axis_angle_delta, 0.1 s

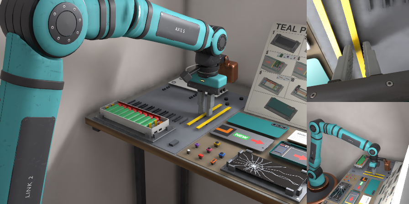R 661 -415 822, 0 0 -100, 58 81 0, 18. Camera -405 -367 1337, 90 10 -41, 10 -100 -2

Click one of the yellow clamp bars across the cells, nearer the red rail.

position: 0.0 0.1 0.0; rotation: -0.37 -0.93 0.00 0.4; gripper: 0.0
